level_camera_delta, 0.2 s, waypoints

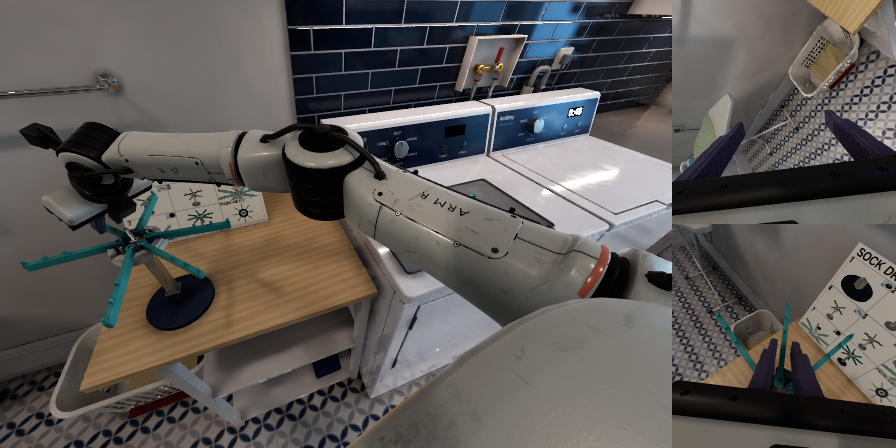R -468 328 371, -63 72 30, 42 0 91, 22. L -622 274 -97, -52 71 47, 75 65 -14, 128. Base. Camera 484, 0 67 74, 100 0 0

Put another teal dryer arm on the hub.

R505471502500502500500 L500500500 B500500500
